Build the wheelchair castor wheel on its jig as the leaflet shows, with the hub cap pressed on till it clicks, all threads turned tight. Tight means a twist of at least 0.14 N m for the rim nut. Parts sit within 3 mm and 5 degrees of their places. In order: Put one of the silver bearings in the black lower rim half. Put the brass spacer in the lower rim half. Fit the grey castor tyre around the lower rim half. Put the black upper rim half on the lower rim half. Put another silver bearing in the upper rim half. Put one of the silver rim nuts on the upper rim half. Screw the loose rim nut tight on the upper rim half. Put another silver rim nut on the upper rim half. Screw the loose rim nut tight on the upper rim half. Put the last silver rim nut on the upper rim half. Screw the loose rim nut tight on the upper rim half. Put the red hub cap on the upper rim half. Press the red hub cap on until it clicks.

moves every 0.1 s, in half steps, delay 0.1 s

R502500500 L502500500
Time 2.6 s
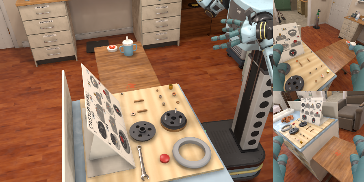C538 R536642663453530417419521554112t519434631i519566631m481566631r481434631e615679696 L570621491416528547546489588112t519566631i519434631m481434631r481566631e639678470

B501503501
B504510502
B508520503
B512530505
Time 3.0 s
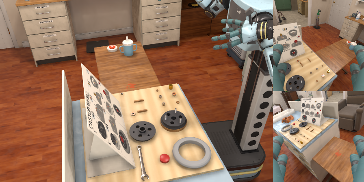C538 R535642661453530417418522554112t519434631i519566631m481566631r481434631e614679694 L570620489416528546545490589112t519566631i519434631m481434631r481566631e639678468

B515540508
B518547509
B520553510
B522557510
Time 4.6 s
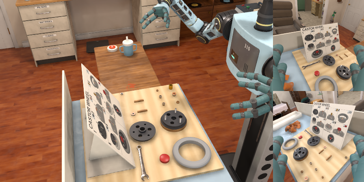C538 R510642567462530413414521546112t519434631i519566631m481566631r481434631e585679609 L562621399412528538536489592112t519566631i519434631m481434631r481566631e633678386

hold
hold
hold
hold
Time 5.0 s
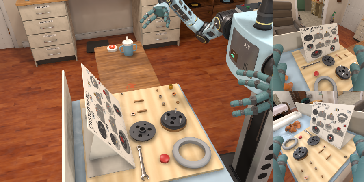C538 R511642568462530413414522545112t519434631i519566631m481566631r481434631e585679609 L562620401412528538536489593112t519566631i519434631m481434631r481566631e633678386

hold
hold
hold
hold
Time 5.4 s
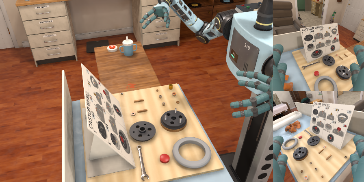C538 R511642568462530413414521545112t519434631i519566631m481566631r481434631e585679609 L562621400412528538536489593112t519566631i519434631m481434631r481566631e633678386

hold
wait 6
R504506496504490502500t500502500i500498500m500498500r500502500
R505514492508480503500t500512500i500488500m500488500r500512500
R507524486514466505500
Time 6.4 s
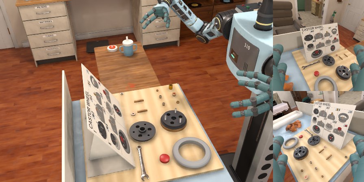C538 R511642567464531412412520543112t519436631i519564631m481564631r481436631e585679609 L562621400412528538536489593112t519566631i519434631m481434631r481566631e633678386

R509530483518454507500t500511500i500489500m500489500r500511500
R509534481519448509500t500511499i500490499m500490499r500510499
R510538479521444510500t500511497i500489499m500489499r500511499
R512538477521444510500t500511490i500489493m500489493r500511493
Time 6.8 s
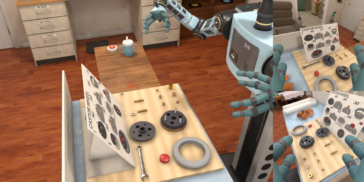C538 R512648564487539409403513520081t519452631i519550631m481550631r481450631e581675612 L562621400412528538536489593112t519566631i519434631m481434631r481566631e633678386

R512538477523442510500t500517482i500487486m500487486r500513486
R512538475523442510500t500515485i500484483m500484483r500516483e464424524
R512538475521444510500t500511489i500487486m500487486r500513486e466416524
R512538477521444510500i500490490m500490490r500510490e457432509
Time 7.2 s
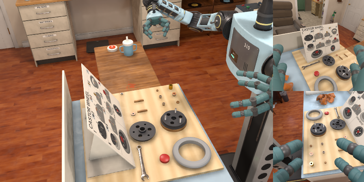C538 R515655560516551416401507486045t519471614i519532617m481532617r481468617e574665615 L562621400412528538536489593112t519566631i519434631m481434631r481566631e633678386

R514538479521444510500i500497496m500497496r500503496e447460490
R512540477521444510500t500502498i500498497m500498497r500502497e440480476
R512540475523444510500i500498498m500498498r500502498e438492468
R512538473523444510500t500504498i500493497m500493497r500507497e440484468
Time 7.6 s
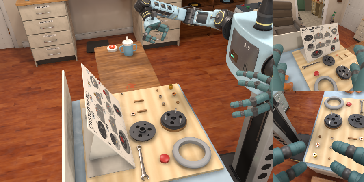C538 R517663556539562432411506454035t519475610i519526611m481526611r481474611e565656614 L562621400412528538536489593112t519566631i519434631m481434631r481566631e633678386

R514538471523444510500t500500499i500498499m500498499r500502499e446464474
R514538473523444510500e451450479
R516540475523444510500e454446477
R516540475521444510500e454444473
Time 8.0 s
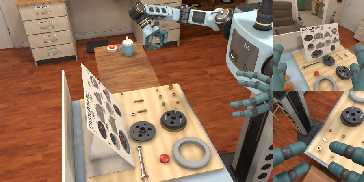C538 R519670552554573458431510428031t519476609i519523609m481523609r481477609e555651610 L562621400412528538536489593112t519566631i519434631m481434631r481566631e633678386

R514540475521442510500i500501500m500501500r500499500e454452467
R514542475519440511500e458462465
R516544471513436515500e460470463
R520550467499428520500e470478470
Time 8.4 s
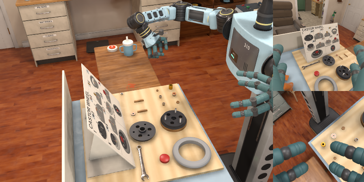C538 R521677548560579488460516410032t519476609i519524609m481524609r481476609e548643604 L562621400412528538536489593112t519566631i519434631m481434631r481566631e633678386

R522556465484420523500e480494477
R526562466476414524500e485506481
R526564466472412526500
R527564464470410526500
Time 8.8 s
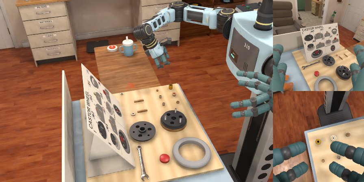C538 R525687542549587508505506400032t519476609i519524609m481524609r481476609e543641600 L562621400412528538536489593112t519566631i519434631m481434631r481566631e633678386

R525562464470410526500
R525562464472410524500
R526562466472410524500
R526562466470410524500e506516504
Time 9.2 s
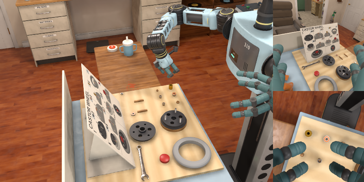C538 R528699536529595514556495417032t519476609i519524609m481524609r481476609e543645598 L562621400412528538536489593112t519566631i519434631m481434631r481566631e633678387

R526562466470410526500e509514509
R524562468470410526500e515522513
R524560470472416524500
R520558477479434519500
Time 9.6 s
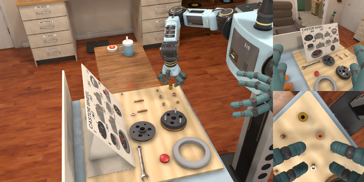C538 R532711529506600506594496466032t519476609i519524609m481524609r481476609e545649600 L562621400412528538536489593112t519566631i519434631m481434631r481566631e633678386

R515550485485456511500
R508534495492478505500
hold
hold
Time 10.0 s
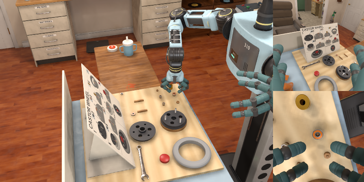C538 R534718526501600501599499485032t519476609i519524609m481524609r481476609e546652601 L562621400412528538536489593112t519566631i519434631m481434631r481566631e633678386

hold
hold
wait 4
R502520502
R500542502500500502500
